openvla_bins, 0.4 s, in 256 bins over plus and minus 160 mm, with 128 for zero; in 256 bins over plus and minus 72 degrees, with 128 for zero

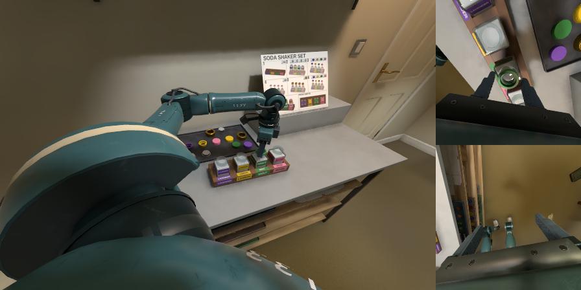R 522 161 169, 0 77 64, 59 52 -62, 110. L 177 18 594, 1 77 64, 34 -61 72, 55. Base. Head 54 40. Camera 512, 0 -77 -64

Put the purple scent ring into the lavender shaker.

128 128 128 128 128 128 255 121 115 121 128 128 128 134 128 128 128 128 128
